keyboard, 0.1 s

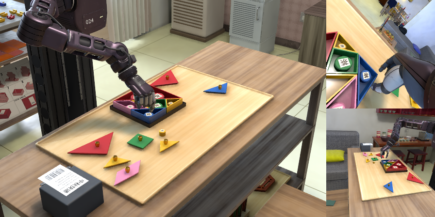R -70 766 1317, 0 100 0, 85 0 -53, 21, tips 12 16 105, 13 63 106, 5 37 62, -9 33 55, -18 33 50. Base. Camera 838, -1 51 86, 100 1 0

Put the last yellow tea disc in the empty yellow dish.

> d14 f2 s17 e1
